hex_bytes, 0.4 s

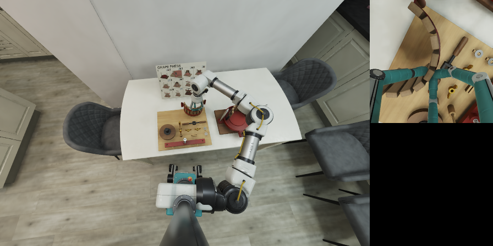R 78 852 477, 0 100 0, 12 0 -99, 4, tips 0 -13 198, 4 6 196, -3 6 197. Base. Camera 1771, 0 92 39, 100 0 0

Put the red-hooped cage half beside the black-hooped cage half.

96A8254A2830803800C51800800800800800800800800800800800800
